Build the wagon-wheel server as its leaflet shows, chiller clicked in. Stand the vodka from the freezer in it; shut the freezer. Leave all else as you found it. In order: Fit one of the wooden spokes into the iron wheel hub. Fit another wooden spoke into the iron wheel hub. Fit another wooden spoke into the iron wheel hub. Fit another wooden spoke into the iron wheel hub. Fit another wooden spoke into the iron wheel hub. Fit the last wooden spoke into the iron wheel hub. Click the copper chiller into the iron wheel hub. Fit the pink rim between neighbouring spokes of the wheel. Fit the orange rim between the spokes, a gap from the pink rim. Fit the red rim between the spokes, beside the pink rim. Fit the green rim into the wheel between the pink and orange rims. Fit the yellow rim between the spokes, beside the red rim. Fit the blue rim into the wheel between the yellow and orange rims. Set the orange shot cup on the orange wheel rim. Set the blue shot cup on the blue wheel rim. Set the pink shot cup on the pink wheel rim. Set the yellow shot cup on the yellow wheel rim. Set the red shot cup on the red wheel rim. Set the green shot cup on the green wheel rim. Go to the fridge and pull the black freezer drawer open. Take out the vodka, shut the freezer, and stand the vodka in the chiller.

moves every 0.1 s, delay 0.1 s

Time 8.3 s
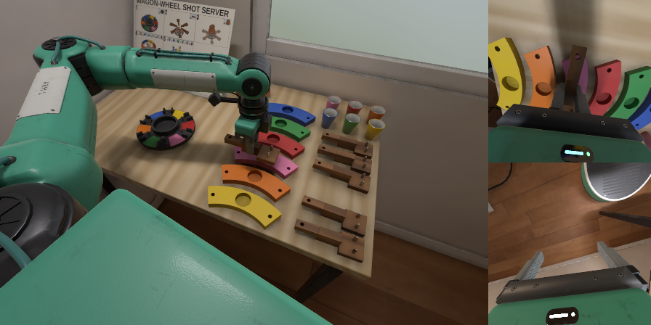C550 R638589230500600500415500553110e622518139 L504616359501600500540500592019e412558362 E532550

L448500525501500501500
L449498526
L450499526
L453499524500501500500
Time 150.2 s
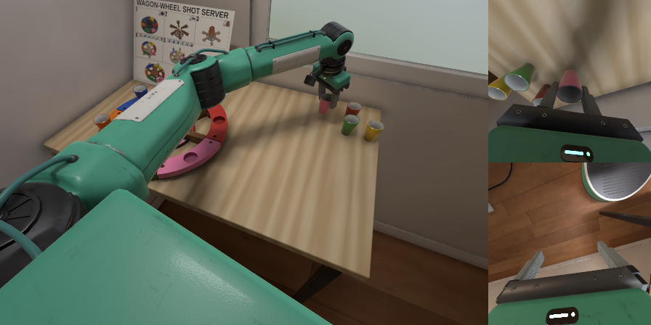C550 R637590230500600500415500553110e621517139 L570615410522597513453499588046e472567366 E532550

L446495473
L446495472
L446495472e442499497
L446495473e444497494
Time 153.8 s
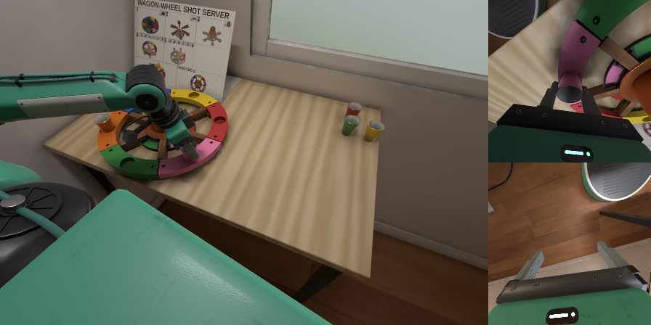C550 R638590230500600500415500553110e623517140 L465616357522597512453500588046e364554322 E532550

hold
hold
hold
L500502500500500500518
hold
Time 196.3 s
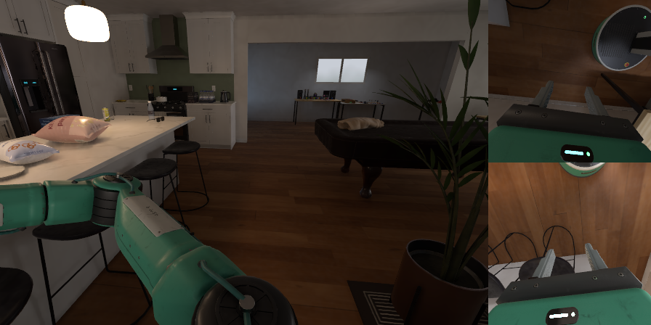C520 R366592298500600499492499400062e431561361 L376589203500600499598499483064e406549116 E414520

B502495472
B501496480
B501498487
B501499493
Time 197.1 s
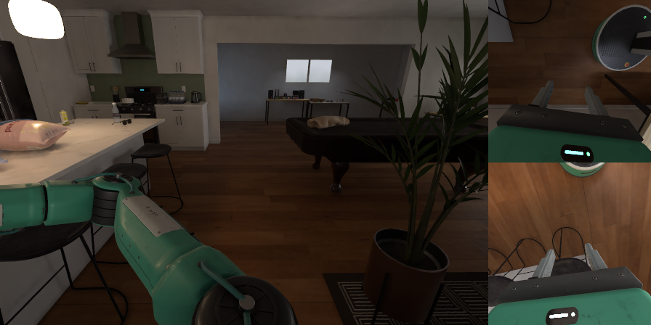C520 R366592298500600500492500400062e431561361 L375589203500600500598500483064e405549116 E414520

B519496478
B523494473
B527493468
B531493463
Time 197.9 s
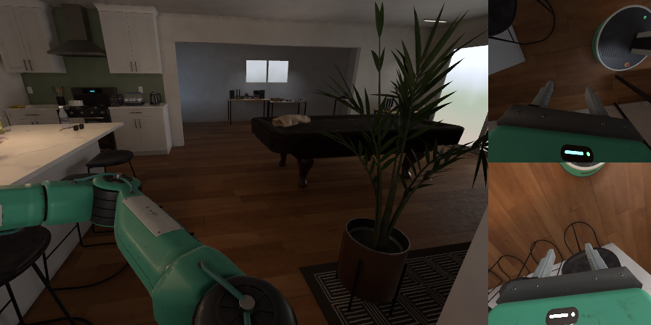C520 R366592298500600500492500400062e430561362 L375589203500600500598500483064e405549117 E414520

B548487442
B550487440
B553486436
B555485434
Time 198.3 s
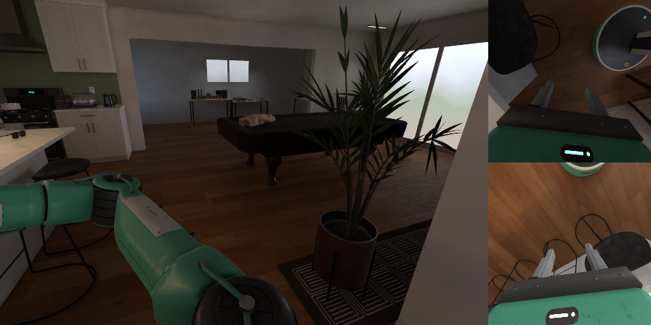C520 R366592298500600500492500400062e431561361 L375589203500600500598499483064e406549116 E414520

B557484432
B559484429
B560484428
B560483427
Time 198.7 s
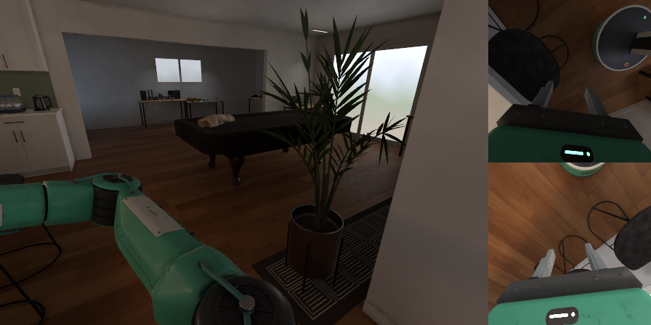C520 R366592298500600500492500400062e431561361 L376589203500600500598499483064e406549116 E414520

B560483427
B560483427
B560484428
B560484428
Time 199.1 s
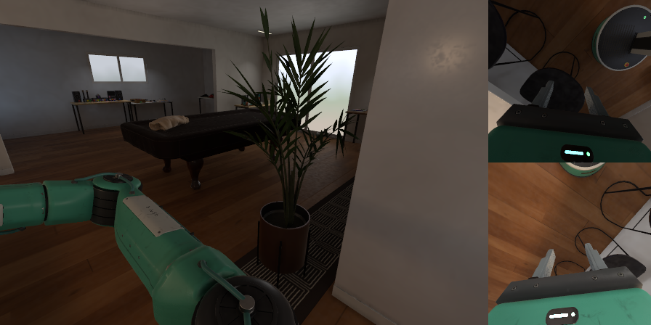C520 R366592298500600500491500400062e431561361 L376589203501600500598499483064e406549116 E414520

B558484429
B557484431
B555484433
B554485434
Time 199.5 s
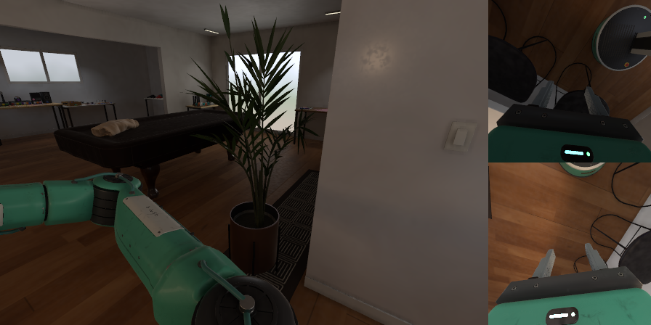C520 R366593298500600500491500400062e432560361 L376589203501600500598499483064e406549116 E414520

B552486438
B550487441
B546488445
B543489448
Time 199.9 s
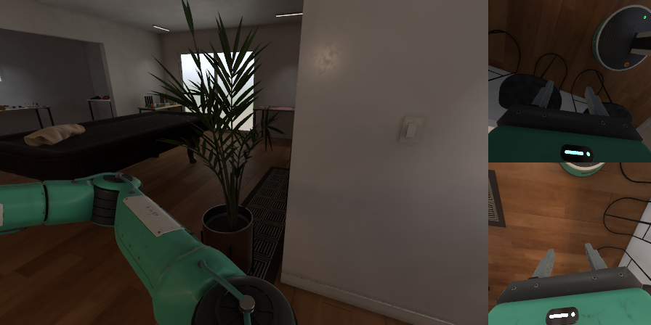C520 R366592298500600500492500400062e432560361 L376589203501600499598499483064e406549116 E414520

B540490452
B537491456
B533492460
B529493465
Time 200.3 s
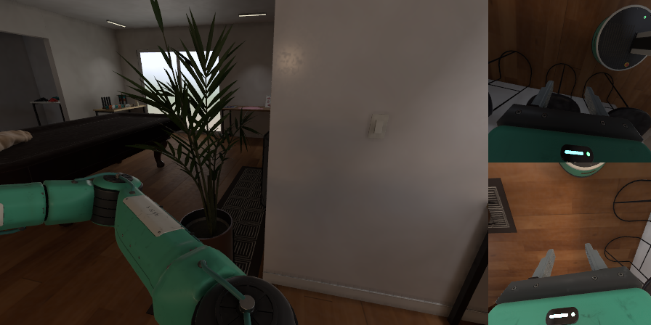C520 R366592298500600500492500400062e431560361 L376589203501600499598499483064e406549116 E414520

B525494470
B521495475
B516496481
B512497486
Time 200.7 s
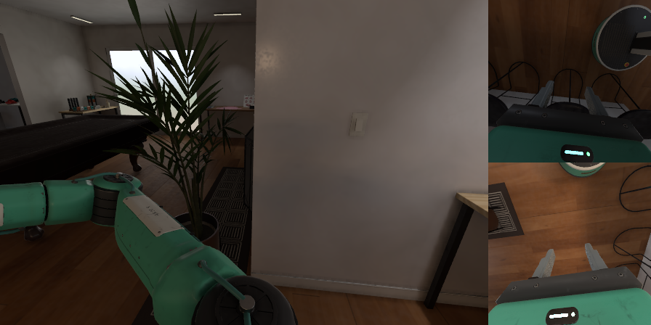C520 R366592298500600500492500400062e432560361 L376589203501600499598499483064e406549116 E414520

B508499491
hold
hold
hold
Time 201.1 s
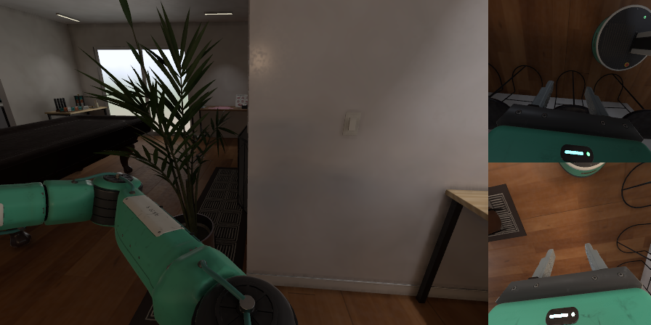C520 R366592298500600500492500400062e432560361 L376589203501600499598499483064e406549116 E414520

hold
hold
E501500
E512501
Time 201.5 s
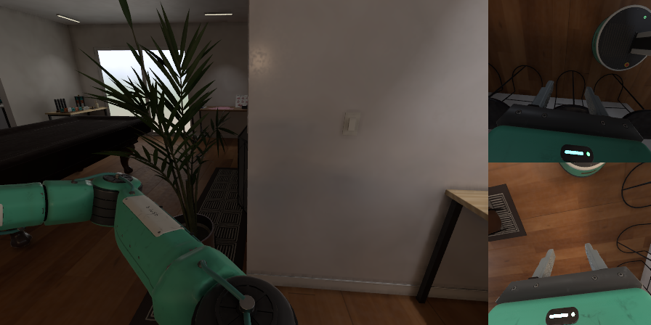C520 R366592298500600500492500400062e431561361 L376589203500600500598499483064e406549116 E414520

E534504
E563507
E592510
E619513
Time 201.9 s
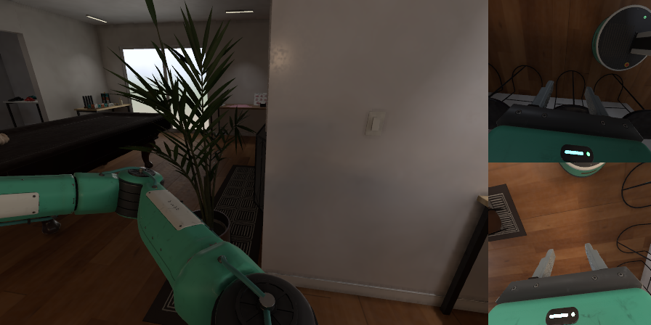C520 R375592313500600500480500402062e447560368 L374589218500600499596499471064e393549128 E421521

E640515
E656517
E665518
E667519
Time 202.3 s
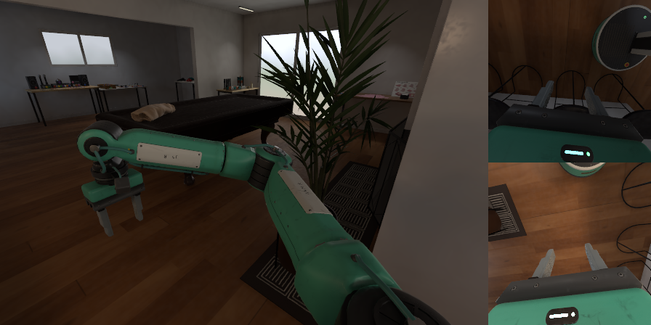C524 R440591367500600500431500428062e531559375 L388587287500600499565499424064e356547200 E453524

E661518
E648516
E629514
E605512
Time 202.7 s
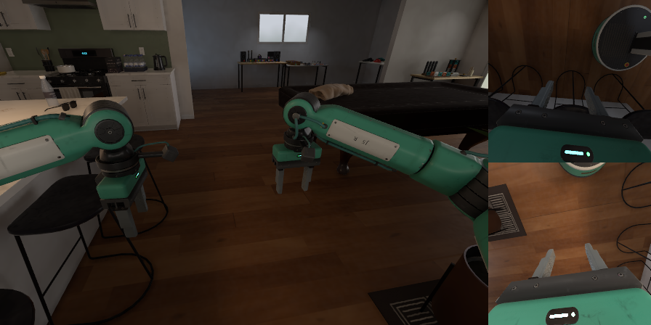C529 R545589373500600500400500490062e619557320 L453586346500600499501499400064e373546300 E494529

E576509
E544505
hold
hold
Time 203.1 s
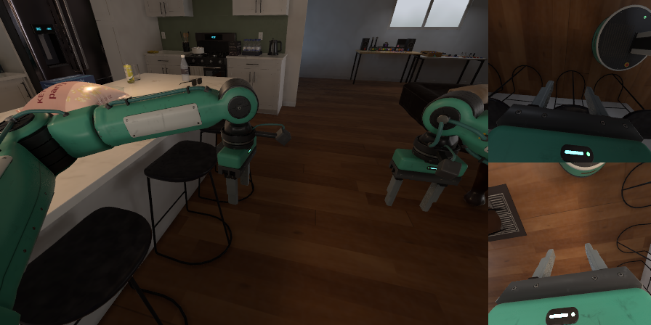C531 R596588345500600500404500528062e644556269 L501585355499600500463499407064e409545343 E516531

hold
hold
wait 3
B502500500
B505500500
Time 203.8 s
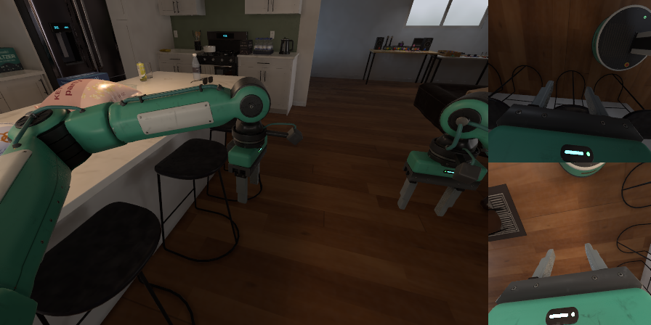C531 R598588343500600500405500531062e645556266 L504585355499600500461499408064e412545345 E517532

B508500500
B512500500
B515499500
B519499500
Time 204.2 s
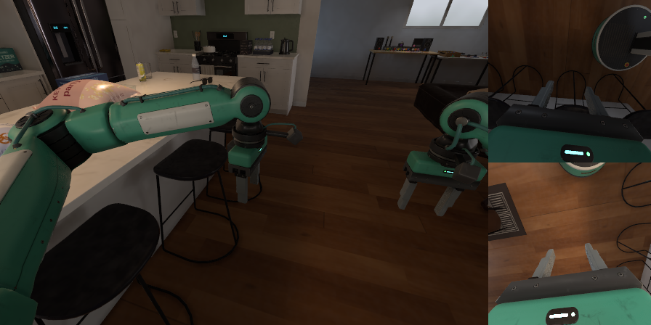C531 R599588343500600500405500531062e645556266 L504585355499600500461500408064e412545346 E517532

B522500499
B525500499
B528499500
B531499500
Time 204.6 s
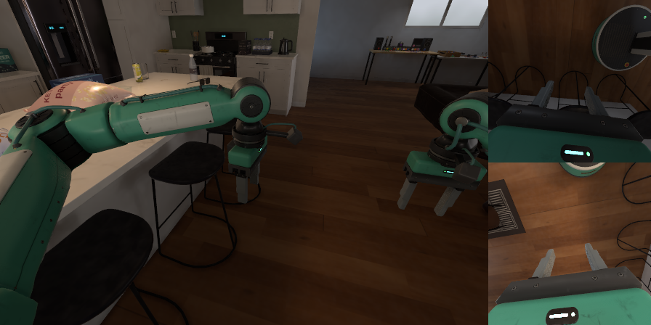C531 R598588343500600500405500531062e645556266 L504585355499600500461500408064e412545345 E517532

B534499500
B537499499
B540499499
B542499499
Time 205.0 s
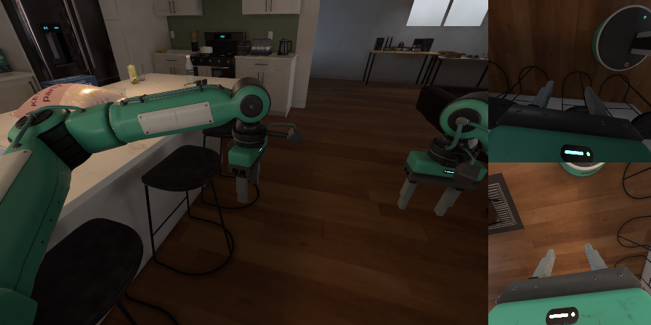C531 R599588343500600500405500531062e645556266 L504585355500600500461500408064e412545346 E517532

B545499500
B548499500
B550499500
B552499499
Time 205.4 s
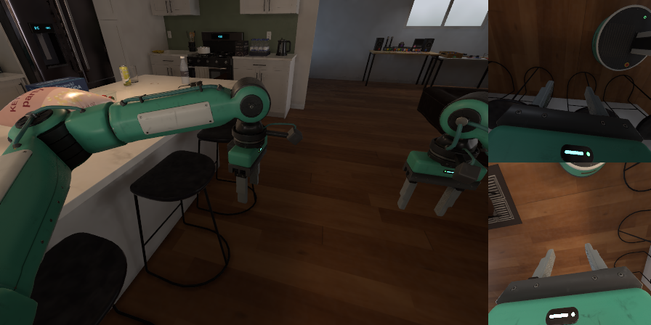C531 R598588343500600500405500531062e645556266 L504585355499600500461500408064e412545345 E517532

B553499499
B555499499
B557498500
B558498499
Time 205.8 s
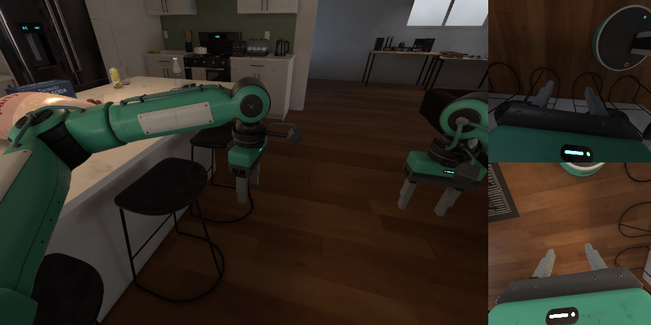C531 R598588343500600500405500531062e645556266 L504585355499600500461500408064e412545345 E517532

B560499499
B560499499
B561499500
B562498500
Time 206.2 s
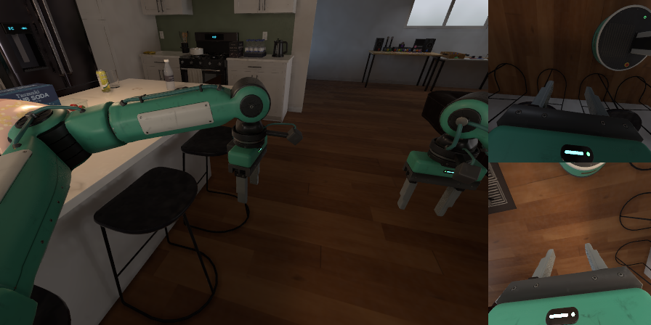C531 R598588343500600500405500531062e645556266 L504585355499600500461500408064e412545345 E517532

B563498499
B562498499
B563499499
B563499499
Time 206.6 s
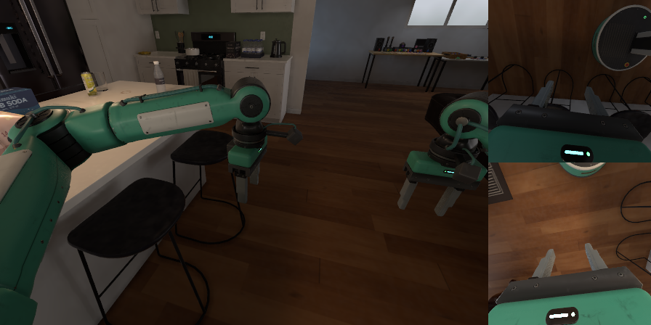C531 R598588343500600500405500531062e645556265 L504585355499600500461499408064e412545345 E517532

B562499499
B561498500
B561498500
B560499499
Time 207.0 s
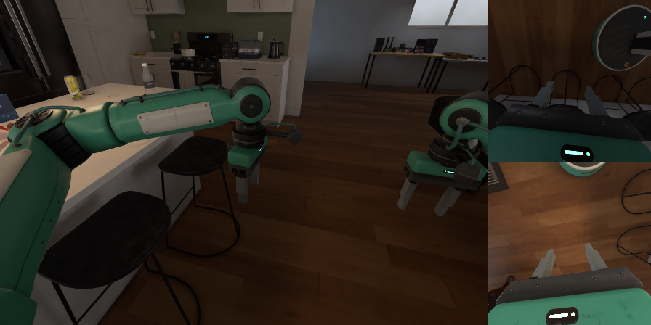C531 R598588343500600500405500531062e645556265 L504585355499600500461499408064e412545345 E517532

B559499499
B558499499
B557499499
B555499499
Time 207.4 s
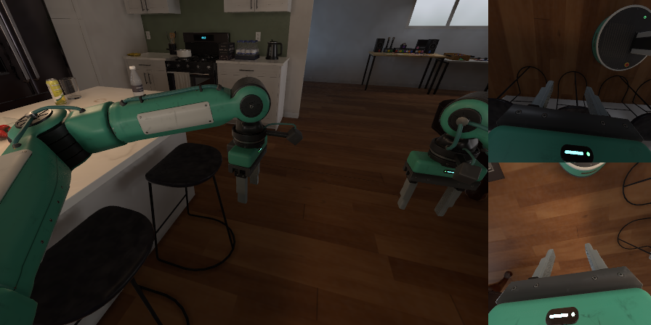C531 R598588343500600500405500531062e645556265 L504585355499600500461499408064e412545345 E517532

B553498500
B551498500
B549499499
B546499499
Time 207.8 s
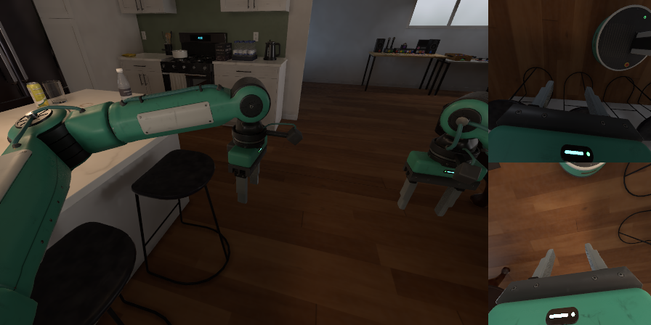C531 R598588343500600500405500531062e645556265 L504585355499600500461499408064e412545345 E517532

B544499500
B542499500
B539499499
B536499499
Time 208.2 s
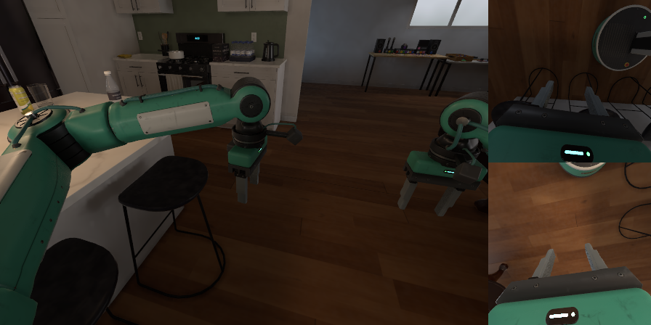C531 R598588343500600500405500531062e645556265 L504585355499600500461500408064e412545345 E517532

B534499500
B531499500
B527500500
B524500500
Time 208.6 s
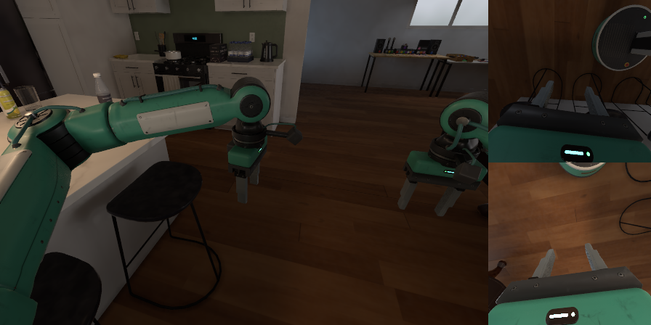C531 R598588343500600500405500531062e645556265 L504585355499600500461499408064e412545345 E517532

B521500500
B518499499
B514499499
B511500500
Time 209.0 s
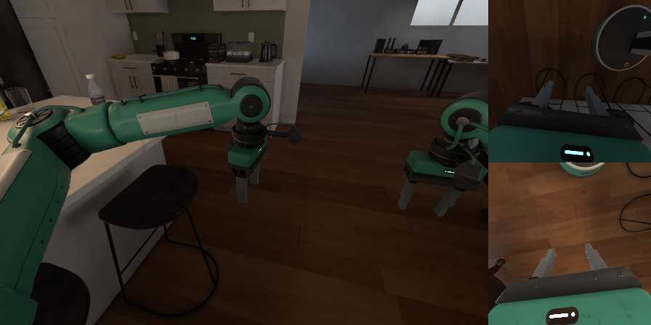C531 R598588343500600500405500531062e645556265 L504585355499600500461499408064e412545345 E517532

B507500500
B504500500
hold
B503500500
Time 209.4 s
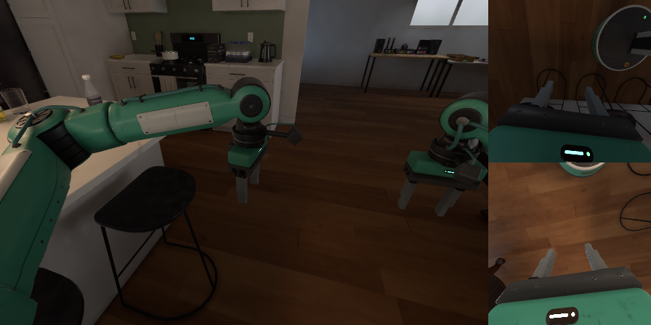C531 R598588343500600500405500531062e645556265 L504585355499600500461499408064e412545345 E517532

B506500500
B510500500
B513500500
B517499500
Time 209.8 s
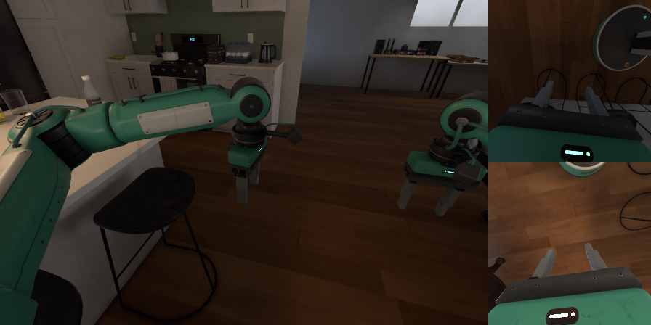C531 R599588343500600500405500531062e645556266 L504585355499600500461500408064e412545346 E517532

B520499500
B523499500
B526500499
B530500499
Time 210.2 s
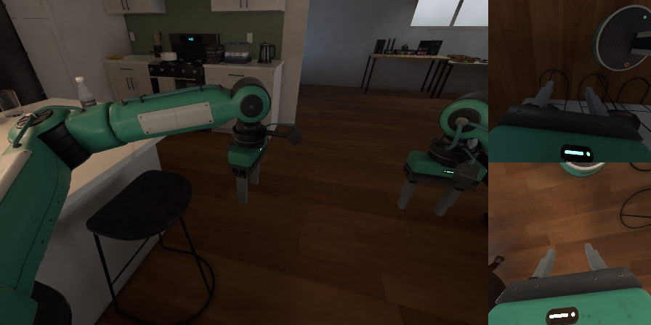C531 R598588343500600500405500531062e645556266 L504585355499600500461500408064e412545345 E517532

B533499500
B536499500
B538499500
B541499499
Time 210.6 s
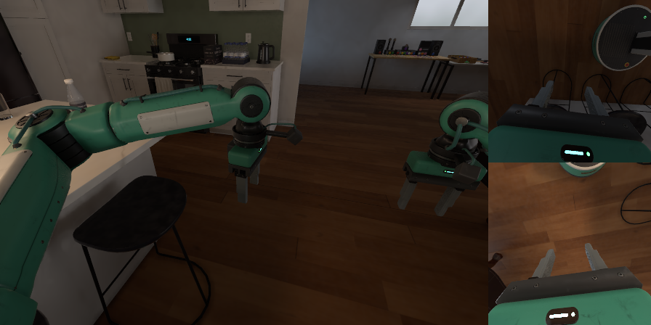C531 R599588343500600500405500531062e645556266 L504585355499600500461500408064e412545345 E517532

B543499500
B545499500
B548499500
B551499499
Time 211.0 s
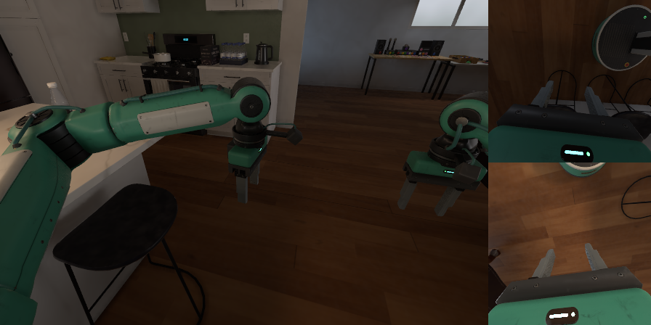C531 R598588343500600500405500531062e645556266 L504585355499600500461500408064e412545345 E517532

B553499499
B554498499
B555498500
B557499500
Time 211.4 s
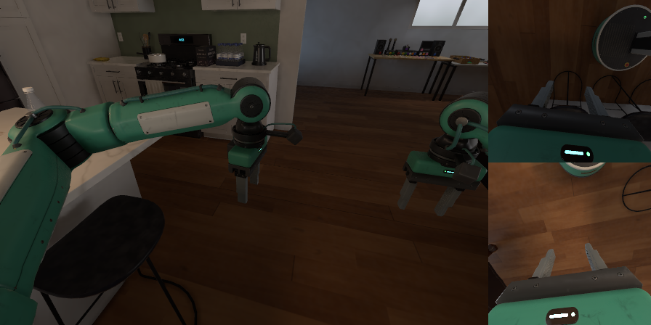C531 R599588343500600500405500531062e645556265 L504585355499600500461499408064e412545345 E517532

B558499500
B560499499
B561498499
B561498499
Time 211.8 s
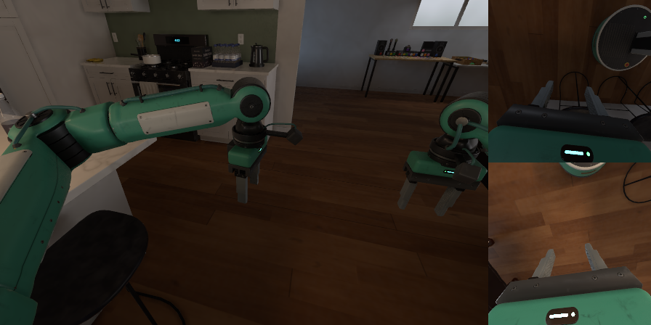C531 R599588343500600500405500531062e645556266 L504585355500600500461500408064e412545345 E517532

B562499500
B562499500
B562499499
B563498499
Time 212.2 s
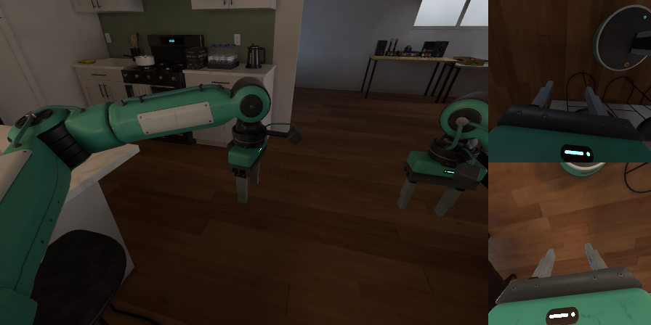C531 R598588343500600500405500531062e645556265 L504585355499600500461499408064e412545345 E517532

B562498499
B561498500
B561499500
B561499500
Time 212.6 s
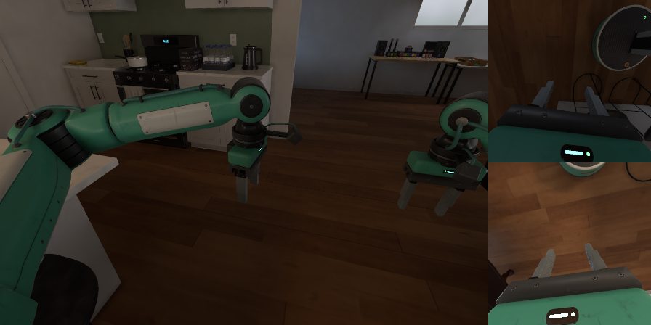C531 R598588343500600500405500531062e645556266 L504585355499600500461499408064e412545345 E517532

B559499499
B559499499
B557499499
B556498500
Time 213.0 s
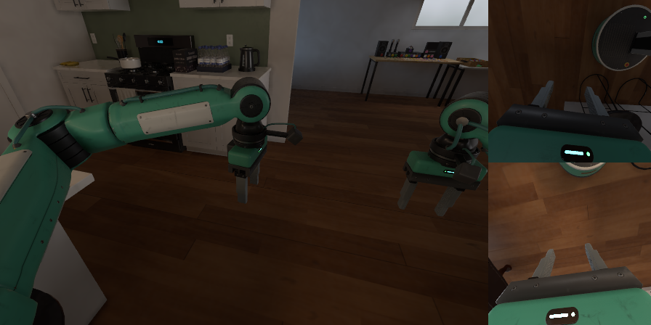C531 R598588343500600500405500531062e645556265 L504585355499600500461499408064e412545345 E517532

B554498500
B552499500
B550499499
B548499499
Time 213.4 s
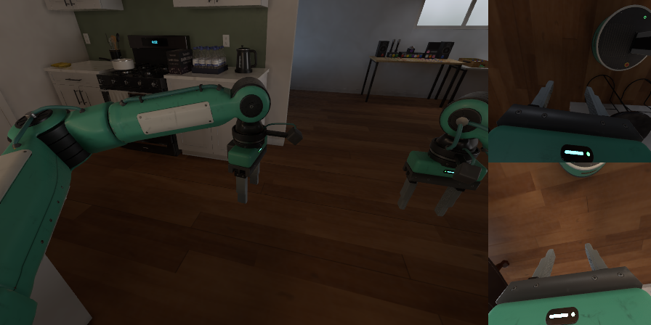C531 R598588343500600500405500531062e645556265 L504585355499600500461499408064e412545345 E517532

B545499500
B544499500
B541499499
B538499499
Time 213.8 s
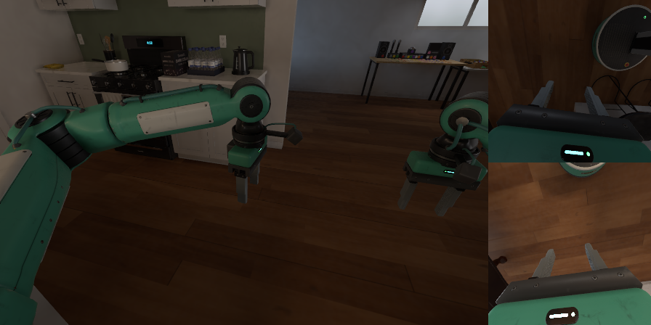C531 R598588343500600500405500531062e645556265 L504585355499600500461499408064e412545345 E517532

B535499500
B532499500
B529499500
B527500500
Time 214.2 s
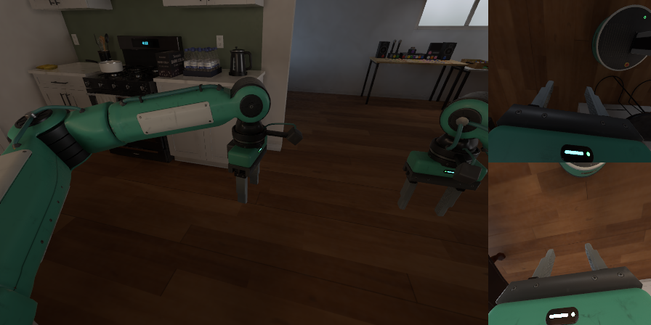C531 R598588343500600500405500531062e645556265 L504585355499600500461499408064e412545345 E517532

B524500500
B520500500
B516499500
B513499500
